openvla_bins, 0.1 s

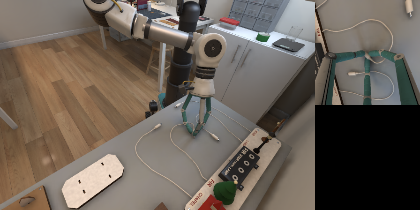R 135 97 568, -7 92 39, 5 -39 92, 10, tips 0 -14 198, 9 4 199, -10 5 199. Base. Camera 473, 5 -72 -70

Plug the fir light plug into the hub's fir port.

128 127 128 128 128 128 27 128 128 128 128 128 128 128 128 128 128 128 128
